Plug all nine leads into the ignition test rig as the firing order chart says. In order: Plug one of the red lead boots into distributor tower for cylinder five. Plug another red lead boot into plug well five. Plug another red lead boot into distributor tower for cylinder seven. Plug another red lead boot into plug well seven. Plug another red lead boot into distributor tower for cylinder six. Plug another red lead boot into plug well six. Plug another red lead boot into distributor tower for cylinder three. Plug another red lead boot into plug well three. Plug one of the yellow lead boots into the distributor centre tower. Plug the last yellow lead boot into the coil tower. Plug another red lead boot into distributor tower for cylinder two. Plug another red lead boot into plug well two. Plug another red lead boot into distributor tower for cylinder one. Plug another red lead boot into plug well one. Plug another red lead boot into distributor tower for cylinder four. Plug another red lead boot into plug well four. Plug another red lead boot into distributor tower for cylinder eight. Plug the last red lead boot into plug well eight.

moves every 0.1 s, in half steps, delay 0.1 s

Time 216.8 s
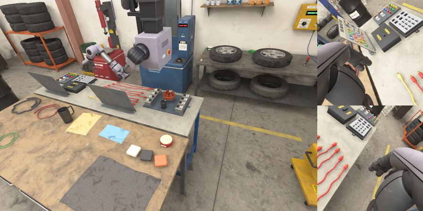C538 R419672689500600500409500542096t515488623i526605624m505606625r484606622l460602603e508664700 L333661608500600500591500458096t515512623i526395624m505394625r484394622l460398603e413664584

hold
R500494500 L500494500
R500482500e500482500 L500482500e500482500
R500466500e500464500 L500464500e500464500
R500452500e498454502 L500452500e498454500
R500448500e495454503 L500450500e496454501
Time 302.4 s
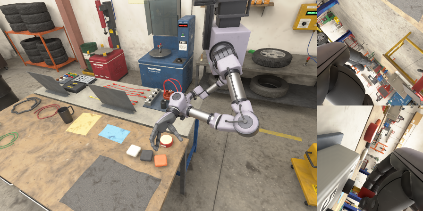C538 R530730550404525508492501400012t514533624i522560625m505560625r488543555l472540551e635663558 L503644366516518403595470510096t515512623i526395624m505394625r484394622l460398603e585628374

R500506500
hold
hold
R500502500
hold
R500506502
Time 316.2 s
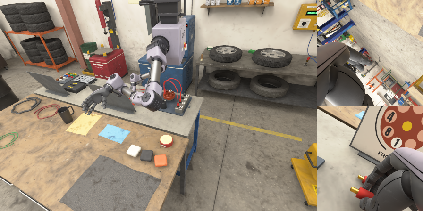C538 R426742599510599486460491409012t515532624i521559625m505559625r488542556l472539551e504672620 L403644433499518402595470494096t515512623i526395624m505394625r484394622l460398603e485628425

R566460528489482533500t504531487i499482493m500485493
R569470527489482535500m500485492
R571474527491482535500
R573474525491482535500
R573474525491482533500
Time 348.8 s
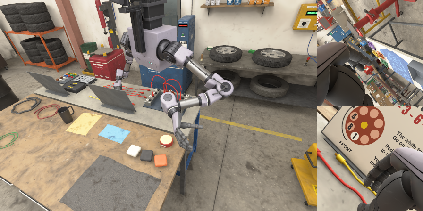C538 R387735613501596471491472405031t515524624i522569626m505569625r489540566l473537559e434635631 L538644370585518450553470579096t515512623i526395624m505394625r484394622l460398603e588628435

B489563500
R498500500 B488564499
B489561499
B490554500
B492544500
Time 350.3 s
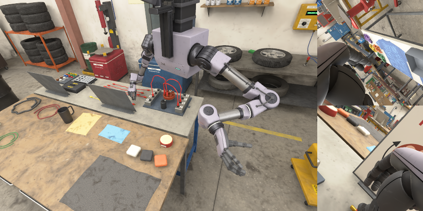C538 R425736588501596471490472405031t515524624i522569626m505569625r489540566l473537559e469635607 L575644344585518450553470579096t515512623i526395624m505394625r484394622l460398603e623628411

R471504506511516492500
R467504507514520490500
R464506509514524488500
R464506509516524488500
R466504509514522490500
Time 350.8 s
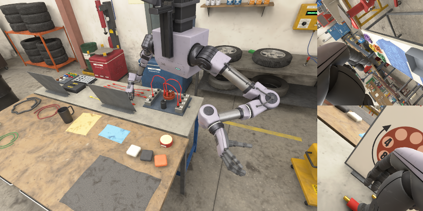C538 R417737590506598481472484406031t515524624i522569626m505569625r489540566l473537559e466634608 L575644344585518450553470579096t515512623i526395624m505394625r484394622l460398603e623628411

R471504508513520492500
R477504505511516494500
R483502504507510495500
R491500503502506498500
hold
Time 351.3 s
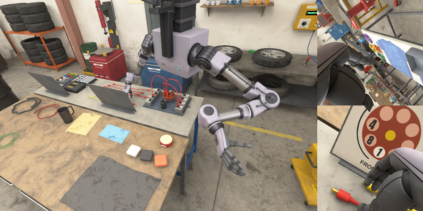C538 R411738591511599489458495409031t515524624i522569626m505569625r489540566l473537559e463632608 L575644344585518450553470579096t515512623i526395624m505394625r484394622l460398603e623628411

hold
R500500500
R502502498
R514510490
R527522480
R536534475
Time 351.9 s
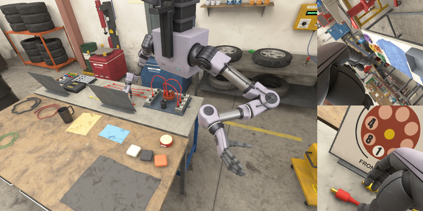C538 R413739590510599489457494410031t515524624i522569626m505569625r489540566l473537559e466633608 L575644344585518450553470579096t515512623i526395624m505394625r484394622l460398603e623628411

R534540477
R520542487
R507538495502500498500
R500530500
R500524500500500500500
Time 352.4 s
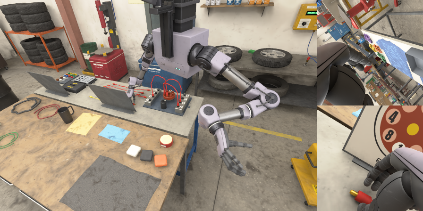C538 R419749586511599490457495410031t515524624i522569626m505569625r489540566l473537559e469643602 L575644344585518450553470579096t515512623i526395624m505394625r484394622l460398603e623628411

R500514500
hold
hold
hold
Rt499502501i500496500m500497500
Rt499503501i499494500m500495500
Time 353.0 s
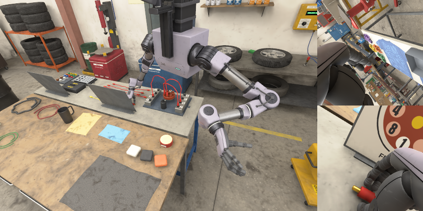C538 R418751587511599490457495410030t516524624i522569626m505569625r489540566l473537559e469645600 L575644344585518450553470579096t515512623i526395624m505394625r484394622l460398603e623628411

Rt499504500i499494500m500495500
Rt499505500i499494500m500495500
Rt499506500i499494500m500495500
Ri500499500m500495500
Rt499507499m500495500
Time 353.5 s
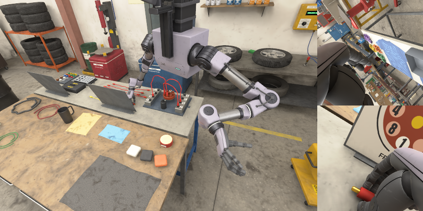C538 R418751587511599490457496410018t516527625i522559626m505561625r489540566l473537559e469644601 L575644344585518450553470579096t515512623i526395624m505394625r484394622l460398603e623628411

Rt499508499m500495500
Rt499504499i500497499m500499499
Rt501515495i499491497m500495497r500501499l500500499
Rt502527490i499486495m500489494r500500497l500500498
Rt503534486i499484494m500485492r500500497l500500497
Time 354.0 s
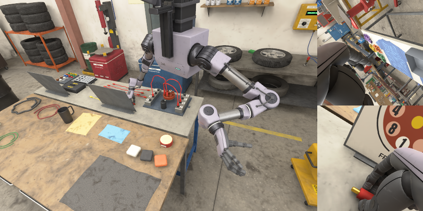C538 R418751587511599490457495410013t516530624i521559625m505558625r489540565l473537559e468645600 L575644344585518450553470579096t515512623i526395624m505394625r484394622l460398603e623628411

Rr500500497
Rr500500497l500500498
Rt504531486r500500497l500500498
Rr500500497l500500498
hold
